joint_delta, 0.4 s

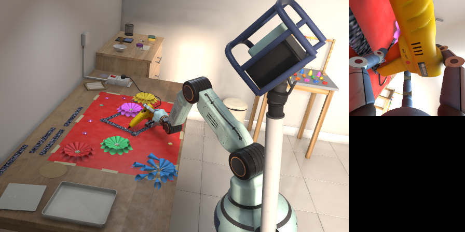R joints 50 51 95 6 -53 20, 431 -617 831, 55 -82 -17, -12 -28 95, 75, tips 0 -54 147, 58 32 148, -13 9 146. Torso joints 158. Base. Camera 218 1137 1722, 4 -89 -45, -99 -11 13

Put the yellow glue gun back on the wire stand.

R500500501499500500513t500496500i508505498m495501500 B500500500
